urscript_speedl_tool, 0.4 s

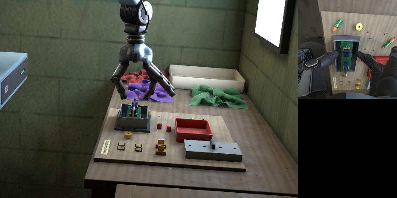R -16 420 1647, 6 100 1, 100 -6 -2, 54, tips 0 -39 175, 30 124 157, 0 38 178, -30 124 157. Camera 1326, 2 26 97, 100 -7 0

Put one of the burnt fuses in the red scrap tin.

speedl(in_tool([0.002, -0.002, 0.062, 0.00, 0.00, 0.00]), a=5)
rq_move(193)
set_thumb([0.000, 0.018, 0.000])
set_index([0.000, 0.000, 0.000])
set_middle([0.000, -0.022, 0.000])
set_ring([0.000, 0.000, 0.000])
